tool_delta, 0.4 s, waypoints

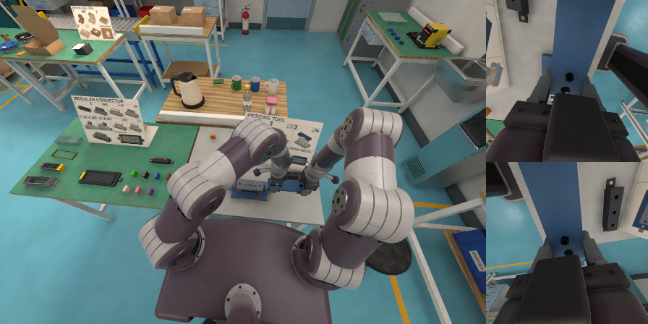R 286 749 335, -1 100 0, 11 0 99, 56. L 144 748 351, 0 100 0, -11 0 -99, 56. Base. Camera 913, 0 84 54, 100 0 0

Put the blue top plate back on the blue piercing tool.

R586513501500500500490 L414488497500500500490 B500500500
